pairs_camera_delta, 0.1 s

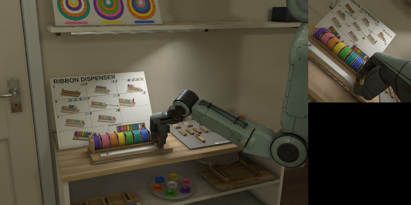R 14 153 1252, -9 89 45, -44 -44 78, 9, tips 17 36 149, 22 75 150, 8 53 84, -13 50 75. Base. Camera 542, 0 -96 -28

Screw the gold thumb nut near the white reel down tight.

position x=-1 y=+0 z=+0 rotation rx=+0.1 ry=+0.0 rz=+0.2 grip=+4 thumb thumb_x=+3 thumb_y=-4 thumb_z=+0 index index_x=-1 index_y=+4 index_z=+0 middle middle_x=+0 middle_y=+0 middle_z=+0 ring ring_x=+0 ring_y=+0 ring_z=+0 | base forward=+0 left=+0 turn_left=+0.0
